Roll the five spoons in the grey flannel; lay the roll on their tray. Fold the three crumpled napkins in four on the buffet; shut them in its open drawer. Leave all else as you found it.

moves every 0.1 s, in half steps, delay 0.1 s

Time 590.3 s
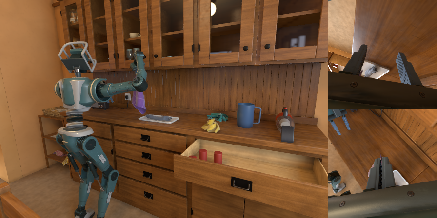C511 R438493644475561575583473549002e459510547 L362563694544585472537511592056e267536705

R459500529 L503494495485506472500
R460500527 L503494495485508472500
R460500527e502478523 L502494496485508472500
R461502528e501478521 L504494497486506470500
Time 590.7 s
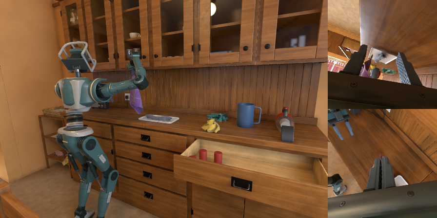C511 R429493650475561575583473549002e460507552 L363561693559570460544513589056e260541701

R460506527e501480521 L504496497487504469500
R460510527 L504500497489504468500
R461512528 L504500497489504468500
R461514528 L504500497488504467500e483528480
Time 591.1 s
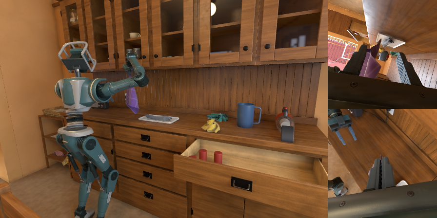C511 R420494656475561575583473549002e460503557 L364561692572551452550510586056e255546697

R461512528 L503500499488504467500
R460512527 L503500499489504468500
R461512525 L503498499489504468500
R466510523 L501498498490504470500
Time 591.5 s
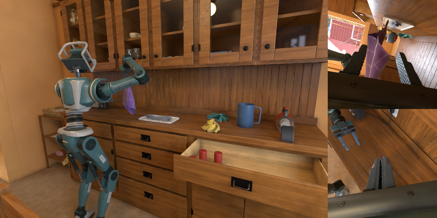C511 R412497662475561575583473549002e460499563 L365560692580528447554505584056e252553693

R470508520 L501498498491502473500
R477506515 L500500500494502481500
R486504511 L501500498496502487500
R494502504e497492501
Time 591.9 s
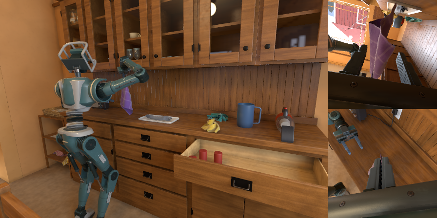C511 R406499666475561575583473549002e460496569 L365560692582510444556500583056e253561689

hold
hold
hold
hold
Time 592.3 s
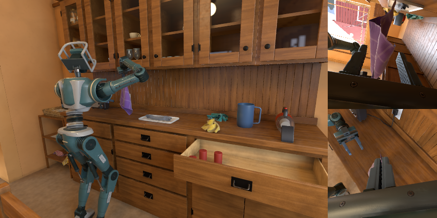C511 R405499666475561575583473549002e460495569 L365560691582509444556500583056e253562688

hold
hold
hold
hold
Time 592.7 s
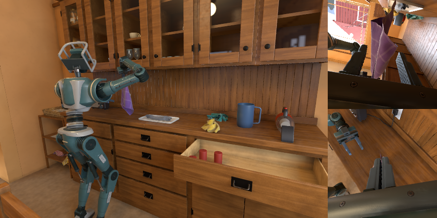C511 R405499666475561575583473549002e460495569 L365560691582509444556500583056e253562688

hold
hold
hold
hold
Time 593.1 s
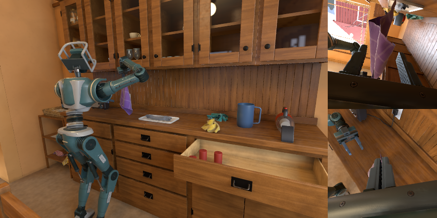C511 R405499666475561575583473549002e460495569 L365560692582509444556500583056e253562688

hold
hold
hold
hold
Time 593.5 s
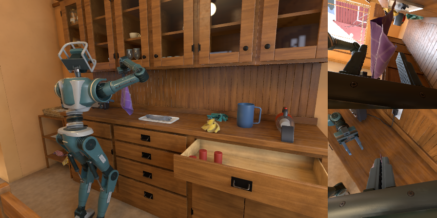C511 R405499666475561575583473549002e460495569 L365560692582509444556500583056e253562688

hold
hold
hold
hold
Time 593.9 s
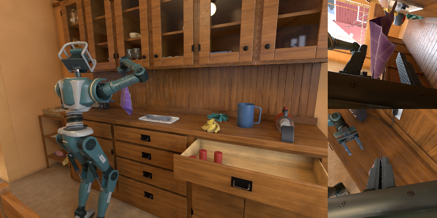C511 R405499666475561575583473549002e460495569 L365560692582509444556500583056e253562688

hold
hold
hold
hold
